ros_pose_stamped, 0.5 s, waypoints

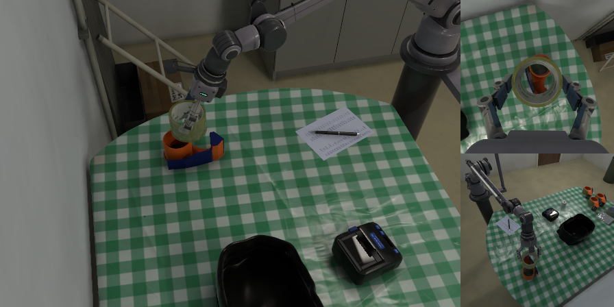R 719 121 168, 40 -13 -91, -28 -96 1, 89. Camera 799 968 1040, -14 -62 -77, -98 22 0
pose: {position: {x: 0.7187, y: 0.1214, z: 0.1675}, orientation: {x: 0.967, y: -0.138, z: 0.210, w: 0.036}}
gripper: {position: 0.0894}

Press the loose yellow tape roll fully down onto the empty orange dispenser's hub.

pose: {position: {x: 0.7446, y: 0.1018, z: 0.1680}, orientation: {x: 0.966, y: -0.142, z: 0.213, w: 0.039}}
gripper: {position: 0.0795}
